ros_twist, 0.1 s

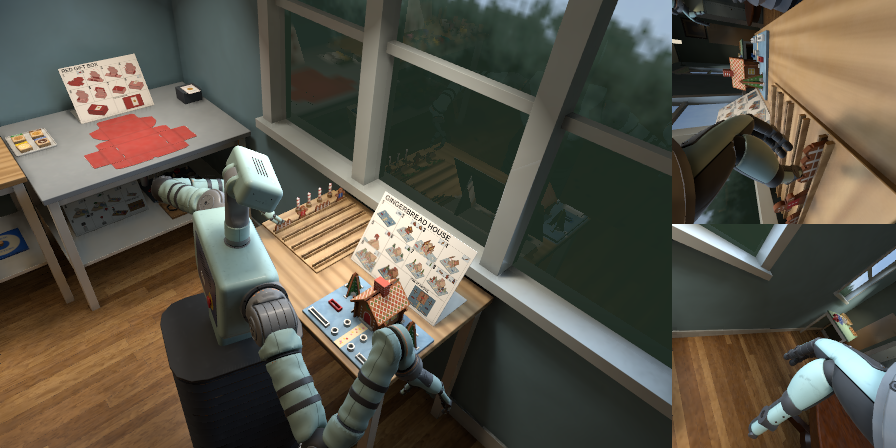R 306 -516 278, 0 0 -100, 70 -71 0, 81, tips 13 -10 103, 18 89 104, 3 90 105. L 289 475 71, 62 18 -77, -27 96 1, 22, tips 12 -22 105, 18 -57 105, 4 -57 106. Base. Camera -182 -951 1297, 35 68 -64, 91 -42 5

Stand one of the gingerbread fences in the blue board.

right_twist: {linear: {x: 0.000, y: 0.000, z: 0.000}, angular: {x: 0.00, y: 0.00, z: 0.00}}
right_gripper: {position: 0.081}
right_thumb: {thumb_x: 0.000, thumb_y: 0.000, thumb_z: 0.000}
right_index: {index_x: 0.000, index_y: 0.000, index_z: 0.000}
right_middle: {middle_x: 0.000, middle_y: 0.000, middle_z: 0.000}
left_twist: {linear: {x: 0.067, y: 0.024, z: -0.095}, angular: {x: 0.00, y: 0.00, z: 0.00}}
left_gripper: {position: 0.022}
left_thumb: {thumb_x: 0.000, thumb_y: 0.000, thumb_z: 0.000}
left_index: {index_x: 0.000, index_y: 0.000, index_z: 0.000}
left_middle: {middle_x: 0.000, middle_y: 0.000, middle_z: 0.000}
cmd_vel: {linear: {x: 0.000, y: 0.000}, angular: {z: 0.00}}
